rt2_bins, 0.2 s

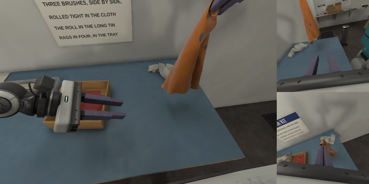R 413 -234 441, 67 -2 -74, -40 -85 -34, 3. L 364 8 183, 7 -86 -51, -100 -5 -6, 36. Base. Head -10 50. Camera 145 -14 519, 63 -11 -76, -18 -98 0

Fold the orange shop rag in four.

0 127 129 134 128 128 128 247 144 119 120 121 127 123 177 128 128 128 128 128
